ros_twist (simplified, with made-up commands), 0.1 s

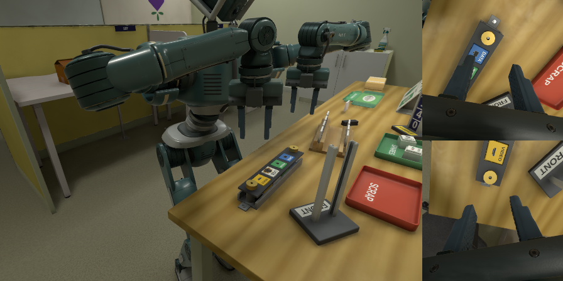R 374 -108 1033, 5 4 -100, 70 71 7, 44. L 310 146 1025, 1 4 -100, 83 56 3, 44. Base. Camera 740 -466 1266, -75 49 -45, 55 84 0

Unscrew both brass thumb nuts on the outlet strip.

right_twist: {linear: {x: 0.020, y: 0.022, z: -0.072}, angular: {x: -0.14, y: 0.20, z: -1.84}}
right_gripper: {position: 0.044}
left_twist: {linear: {x: -0.018, y: -0.012, z: -0.068}, angular: {x: -0.14, y: 0.07, z: -1.98}}
left_gripper: {position: 0.044}
cmd_vel: {linear: {x: 0.000, y: 0.000}, angular: {z: 0.00}}
